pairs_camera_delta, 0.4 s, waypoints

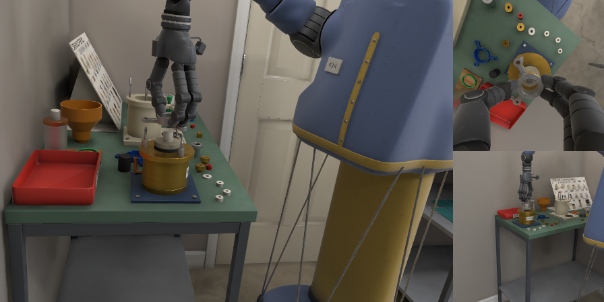R -125 -83 853, -12 93 33, 68 32 -65, 41, tips 0 -31 176, 15 31 177, -15 33 178. Camera 400, 13 -94 -33

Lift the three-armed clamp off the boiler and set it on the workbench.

position x=+3 y=-30 z=+70 rotation rx=+0.7 ry=-6.2 rz=-2.2 grip=-14 thumb thumb_x=+0 thumb_y=+36 thumb_z=-16 index index_x=+0 index_y=-30 index_z=-10 middle middle_x=+0 middle_y=-32 middle_z=-11
